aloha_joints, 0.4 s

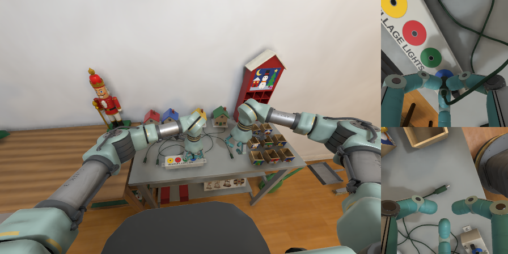R joints 76 50 -87 100 -132 101 75, 496 -290 94, 1 0 -100, -55 84 0, 24, tips 0 -20 133, 17 10 132, -17 10 133. L joints 72 0 -87 74 -143 107 40, 497 -70 52, 0 1 -100, 100 0 0, 8, tips 0 12 132, 11 -6 132, -10 -6 132. Torso joints 419. Base. Camera 108 -12 639, 72 -8 -69, -11 -99 0
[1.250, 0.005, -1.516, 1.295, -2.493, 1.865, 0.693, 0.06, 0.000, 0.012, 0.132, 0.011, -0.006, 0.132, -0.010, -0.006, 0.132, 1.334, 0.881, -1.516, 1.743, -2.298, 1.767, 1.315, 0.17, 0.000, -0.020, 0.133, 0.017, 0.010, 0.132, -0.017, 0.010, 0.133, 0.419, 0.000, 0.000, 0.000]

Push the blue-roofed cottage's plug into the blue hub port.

[1.242, 0.000, -1.550, 1.272, -2.464, 1.812, 0.711, 0.00, 0.000, -0.004, 0.120, -0.010, 0.006, 0.113, 0.010, 0.006, 0.113, 1.334, 0.880, -1.516, 1.738, -2.296, 1.766, 1.311, 0.17, 0.000, -0.020, 0.132, 0.016, 0.010, 0.133, -0.017, 0.010, 0.133, 0.419, 0.000, 0.000, 0.000]
